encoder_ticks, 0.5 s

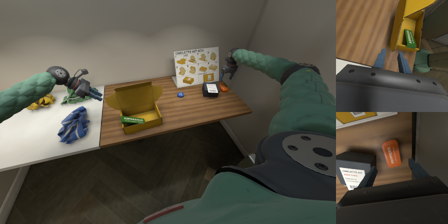R joints 67 69 -77 52 89 -78 -8, 744 -926 104, -1 0 -100, -18 -98 0, 87. L joints 74 35 -79 88 107 -67 -53, 845 29 216, -11 -60 -79, -99 15 3, 33. Torso joints 858. Camera 137 -44 717, 60 -33 -73, -48 -88 0
2805,2837,1176,2642,3058,1162,1960,87,2893,2452,1144,3051,3271,1290,1447,33,858

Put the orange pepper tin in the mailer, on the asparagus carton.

2757,2799,1158,2583,3086,1235,1927,73,2958,2483,1026,3216,3072,1242,1644,52,858
